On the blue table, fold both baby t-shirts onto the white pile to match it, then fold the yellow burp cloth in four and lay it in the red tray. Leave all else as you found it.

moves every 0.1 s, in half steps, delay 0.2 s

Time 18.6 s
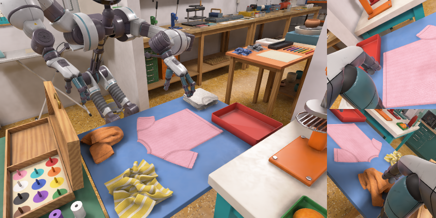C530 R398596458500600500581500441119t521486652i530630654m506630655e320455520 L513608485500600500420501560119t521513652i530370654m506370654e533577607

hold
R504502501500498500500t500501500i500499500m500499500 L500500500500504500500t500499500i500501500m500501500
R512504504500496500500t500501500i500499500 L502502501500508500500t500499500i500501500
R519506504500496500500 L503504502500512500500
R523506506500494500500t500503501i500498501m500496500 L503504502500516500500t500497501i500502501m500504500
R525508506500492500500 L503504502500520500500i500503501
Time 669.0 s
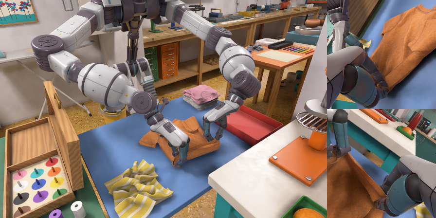C530 R512638394513599492570485430000t520548653i530563655m504559654e385548457 L549632416503596472598503521000t522447651i531433653m506434653e573561542

R504500498t501499500i499509501m501509501
R504500498t501500500i499502499m501506501
R502500497t501496500i500504498m502508500
R503500495t500498500i500500499m501502500
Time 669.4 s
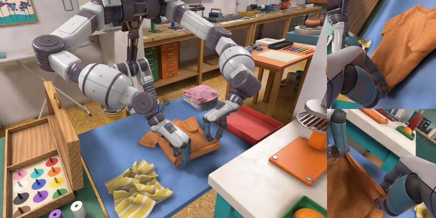C530 R513638394513599492570485430000t521549653i530569656m505566654e386548456 L549632416503596472598503521000t522447651i531433653m506434653e573561542

R503500495t500495500i500504500m500504500
R504500498t500497500i500502501m499502500
R502500497t500494500i500505500m499505500
R503500495t500498500i500501500m500501500
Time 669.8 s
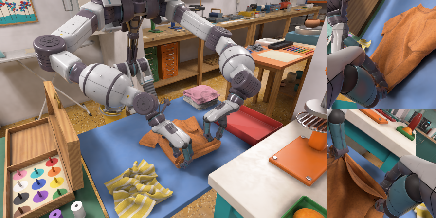C530 R514638393513599492570485430006t521545653i530571654m506572655e387548456 L549632416503596472598503521000t522447651i531433653m506434653e573561542

R503498495t500496500i500504500m500504500e507492497
R502500497t500499500i500502500m500501500
R502500497t500495500i500505500m500505500
R504502498t500493500i500507500m500507500
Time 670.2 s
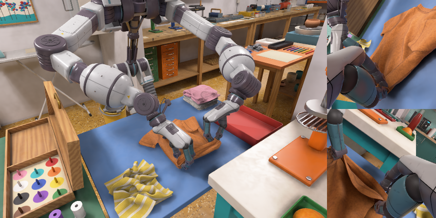C530 R515637392513599492570485430014t521541653i530575654m506575654e388548456 L549632416503596472598503521000t522447651i531433653m506434653e573561542

Rt500491500i500509500m500509500
hold
hold
hold
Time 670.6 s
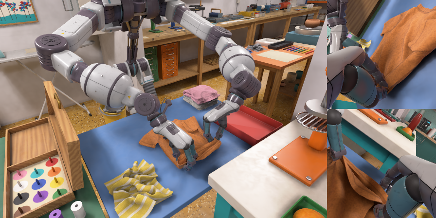C530 R515637391513599492570485430029t521533653i530583654m506583654e389547455 L549632416503596472598503521000t522447651i531433653m506434653e573561542

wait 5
R502500494
R505500489
R507498483
R508498481
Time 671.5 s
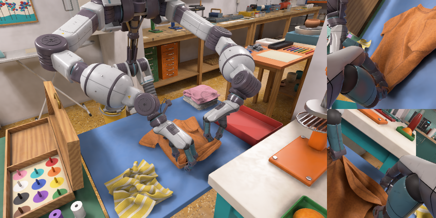C530 R515637391513599492570485430033t521531653i530585654m506585654e389547455 L549632416503596472598503521000t522447651i531433653m506434653e573561542

R508496481
R508496479
R509496477
R511496474
